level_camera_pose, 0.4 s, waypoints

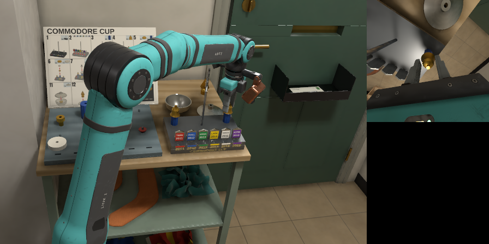R 222 707 1150, 0 100 0, 55 0 83, 34. Camera 1590, 5 57 82, 100 -8 0
R555677537500600500555500583034

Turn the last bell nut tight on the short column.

R555677537500600500534500594027
